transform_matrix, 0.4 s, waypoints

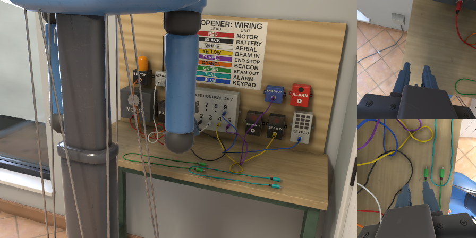R 361 -189 146, 19 -37 -91, -96 -28 -9, 27. L 369 310 184, 39 0 -92, 1 -100 0, 27. Base. Camera -986 -597 699, 89 32 -34, 35 -94 3
right matrix: 0.220 -0.957 0.187 0.361 -0.889 -0.276 -0.366 -0.189 0.403 -0.086 -0.911 0.146; gripper: 0.027
left matrix: 0.922 0.005 0.386 0.369 0.005 -1.000 0.002 0.310 0.386 0.000 -0.922 0.184; gripper: 0.027
base: 0.000 0.000 0.000

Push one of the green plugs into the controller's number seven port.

right matrix: 0.047 -0.999 0.017 0.352 -0.921 -0.050 -0.386 -0.222 0.387 0.002 -0.922 0.058
